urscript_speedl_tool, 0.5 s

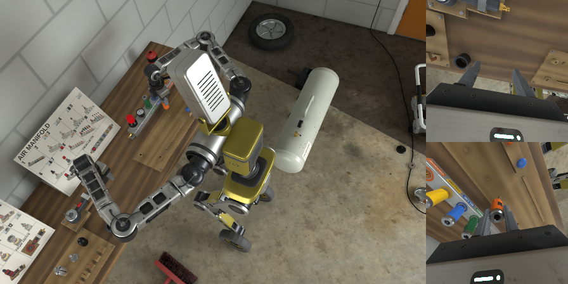R -397 1313 1009, 0 100 0, 65 0 -76, 28. L -606 1277 557, 0 100 0, 46 0 89, 70. Base. Camera 2234, -10 86 50, 99 12 0

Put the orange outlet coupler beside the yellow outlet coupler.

speedl(in_tool([0.112, -0.152, -0.126, 0.01, -0.01, -1.83]), a=5) # right
rq_move(255) # right
speedl(in_tool([0.000, 0.000, 0.000, 0.00, 0.00, 0.00]), a=5) # left
rq_move(94) # left
set_base([0.000, 0.000, 0.000])
